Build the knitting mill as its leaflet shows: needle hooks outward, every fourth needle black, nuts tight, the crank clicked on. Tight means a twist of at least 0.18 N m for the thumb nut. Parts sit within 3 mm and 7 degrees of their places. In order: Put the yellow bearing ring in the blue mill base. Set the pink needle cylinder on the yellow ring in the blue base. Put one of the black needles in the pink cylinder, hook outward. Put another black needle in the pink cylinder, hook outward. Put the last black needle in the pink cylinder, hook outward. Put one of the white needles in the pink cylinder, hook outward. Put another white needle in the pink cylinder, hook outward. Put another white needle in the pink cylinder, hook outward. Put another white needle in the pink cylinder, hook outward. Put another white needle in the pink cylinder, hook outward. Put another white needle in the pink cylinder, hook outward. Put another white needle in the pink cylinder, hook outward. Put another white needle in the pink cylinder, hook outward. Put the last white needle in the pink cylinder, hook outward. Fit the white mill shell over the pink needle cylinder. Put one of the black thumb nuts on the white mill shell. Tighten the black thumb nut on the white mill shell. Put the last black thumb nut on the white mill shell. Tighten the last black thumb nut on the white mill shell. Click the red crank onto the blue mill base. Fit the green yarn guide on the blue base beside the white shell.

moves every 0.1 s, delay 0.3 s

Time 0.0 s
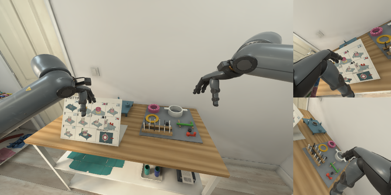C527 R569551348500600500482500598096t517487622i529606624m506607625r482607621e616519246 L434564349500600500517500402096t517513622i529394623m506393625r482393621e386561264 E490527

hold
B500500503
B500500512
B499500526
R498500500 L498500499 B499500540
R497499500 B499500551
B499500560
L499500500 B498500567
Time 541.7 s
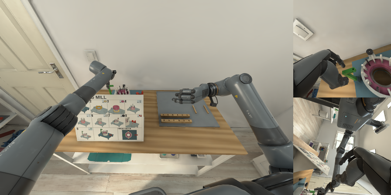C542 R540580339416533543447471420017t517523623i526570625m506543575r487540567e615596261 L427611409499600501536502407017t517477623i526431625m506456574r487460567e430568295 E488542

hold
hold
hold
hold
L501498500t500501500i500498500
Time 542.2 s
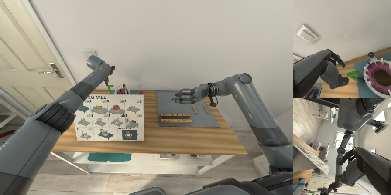C542 R539580339416533543447471420017t517523623i526570625m506543575r487540567e615596261 L427604409499600502536502407017t517477623i526431625m506456575r487460567e428566295 E488542

L501491498t500507500i501492500
L501483495t500512500i501487500
L503479487t500514500i501487500
L504477477
L505479471
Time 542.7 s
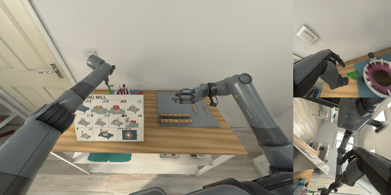C542 R539580339416533543447471420017t517523623i526570625m506543575r487540567e615596261 L427601408499600502536502407027t517483623i526423625m506456575r487460567e426566294 E488542

L506482469
L506487474
L505491481e486503491
L503495490
hold
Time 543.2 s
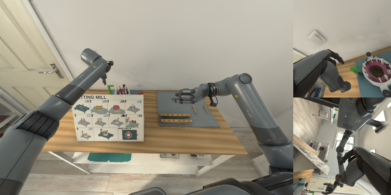C542 R540580339416533543447471420017t517523623i526570625m506543575r487540567e615596261 L430591395499600502536502407041t517493623i527415625m506456575r487460567e413571287 E488542

L500500500
hold
hold
hold
hold
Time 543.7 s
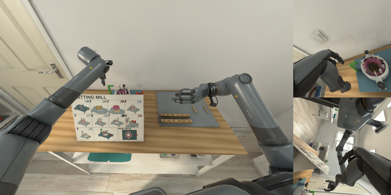C542 R540580339416533543447471420017t517523623i526570625m506543575r487540567e615596261 L431589392499600502536502407041t517493623i527415625m506456575r487460567e411571286 E488542

hold
hold
hold
hold
hold
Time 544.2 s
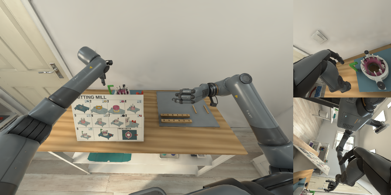C542 R540580339416533543447471420017t517523623i526570625m506543575r487540567e615596261 L431589392499600501536502407041t517493623i527415625m506456575r487460567e411571286 E488542

hold
hold
hold
hold
hold
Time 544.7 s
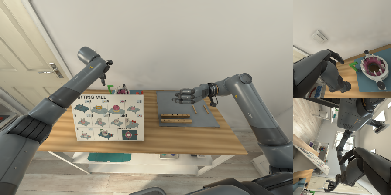C542 R540580339416533543447471420017t517523623i526570625m506543575r487540567e615596261 L431589392499600501536502407041t517493623i527415625m506456575r487460567e411571286 E488542

done
